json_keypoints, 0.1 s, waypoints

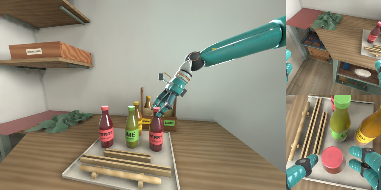R 433 -335 176, 34 46 -82, 81 -59 0, 48, tips 0 -33 146, 12 32 147, -12 32 147. L 416 295 374, 70 -45 -56, -55 -83 -3, 126, tips 0 75 145, 12 -74 147, -12 -74 147. Base. Head -39 9. Camera 181 -58 302, 77 -61 -16, -62 -78 0
{"right": {"points": [392.6, -390.0, 274.7, 405.4, -314.5, 176.3, 460.2, -354.8, 176.0], "thumb": [0.0, -32.9, 145.8], "index": [11.5, 32.4, 146.6], "middle": [-11.5, 32.2, 146.5]}, "left": {"points": [332.0, 348.7, 441.2, 375.7, 234.4, 372.2, 456.3, 356.1, 376.2], "thumb": [0.0, 75.1, 145.4], "index": [11.5, -74.1, 146.5], "middle": [-11.5, -74.1, 146.5]}, "base": [0.0, 0.0, 0.000], "head": [-0.672, 0.163]}

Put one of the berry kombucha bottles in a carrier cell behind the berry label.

{"right": {"points": [391.6, -389.2, 274.6, 415.0, -321.3, 176.0, 450.5, -348.0, 176.0], "thumb": [0.0, -20.5, 145.8], "index": [11.5, 20.8, 146.6], "middle": [-11.5, 20.6, 146.5]}, "left": {"points": [332.2, 348.7, 441.9, 375.8, 234.4, 372.9, 456.5, 356.1, 376.9]}, "base": [0.4, 0.3, 0.000], "head": [-0.670, 0.164]}
